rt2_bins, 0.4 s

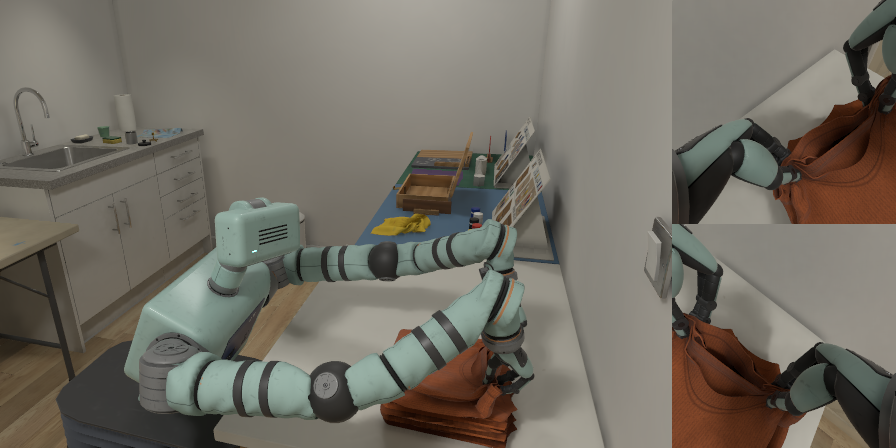R 716 -79 106, -42 22 -88, 90 0 -43, 1, tips 12 26 106, 18 39 104, 4 41 105. L 715 50 107, -42 -22 -88, -90 0 43, 0, tips 12 -28 105, 18 -42 105, 3 -40 106. Base. Camera 662 -855 690, -26 90 -35, 96 27 -3

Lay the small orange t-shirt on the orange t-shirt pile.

0 129 129 126 128 128 128 255 128 128 128 128 128 128 128 128 128 129 128 125 127 130 128 255 128 128 128 128 128 128 128 128 128 128 128 128
